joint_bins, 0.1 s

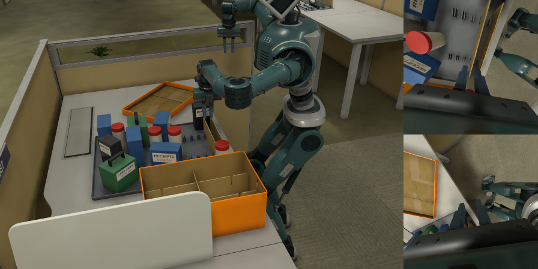R joints 128 76 -104 140 -68 98 -26, 275 -267 319, 1 0 -100, -100 0 -1, 26. L joints 92 53 -95 125 -92 86 -3, 367 185 202, 1 -1 -100, -96 -26 0, 17. Torso joints 402. Base. Camera 294 1526 949, 6 -84 -53, -100 -5 -4

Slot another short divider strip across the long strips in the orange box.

128 128 128 128 128 128 128 60 126 121 128 126 125 127 134 39 128 128 128 128
